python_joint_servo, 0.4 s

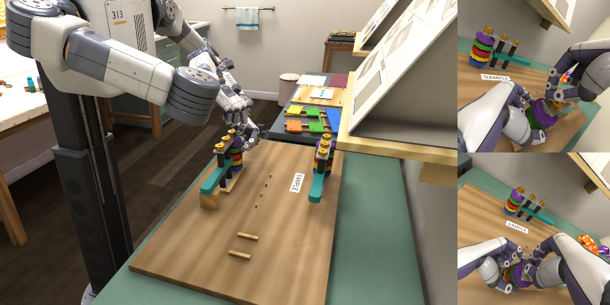R joints 69 -7 -98 106 38 -115 125, 371 118 160, 0 0 -100, 95 -30 0, 0, tips 27 46 118, 22 52 123, 6 57 124, -10 42 57, -22 41 52. L joints 3 60 -46 108 148 -24 -34, 372 122 103, -23 -91 -34, -97 25 0, 34, tips 14 -11 125, 15 -74 125, 6 -45 63, -10 -43 56, -22 -42 51. Torso joints 799. Base. Camera 687 -747 567, -32 83 -46, 93 36 -1
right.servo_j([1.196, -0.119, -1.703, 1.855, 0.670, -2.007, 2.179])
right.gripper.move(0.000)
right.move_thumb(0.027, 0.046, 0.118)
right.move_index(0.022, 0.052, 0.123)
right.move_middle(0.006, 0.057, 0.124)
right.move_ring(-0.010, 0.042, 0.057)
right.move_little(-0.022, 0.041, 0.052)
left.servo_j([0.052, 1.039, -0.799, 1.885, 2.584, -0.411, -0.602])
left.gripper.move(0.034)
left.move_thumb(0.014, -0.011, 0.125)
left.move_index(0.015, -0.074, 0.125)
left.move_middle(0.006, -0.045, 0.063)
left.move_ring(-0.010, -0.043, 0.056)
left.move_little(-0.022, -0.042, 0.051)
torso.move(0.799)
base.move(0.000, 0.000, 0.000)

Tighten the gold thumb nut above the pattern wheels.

right.servo_j([1.194, -0.117, -1.701, 1.858, 0.673, -2.009, 2.181])
right.move_thumb(0.037, 0.047, 0.117)
right.move_index(0.022, 0.049, 0.121)
right.move_middle(0.006, 0.053, 0.122)
right.move_ring(-0.010, 0.041, 0.057)
right.move_little(-0.021, 0.041, 0.052)
left.servo_j([0.053, 1.039, -0.799, 1.882, 2.584, -0.410, -0.601])
left.gripper.move(0.019)
left.move_thumb(0.015, -0.033, 0.121)
left.move_index(0.017, -0.060, 0.123)
left.move_little(-0.021, -0.042, 0.052)
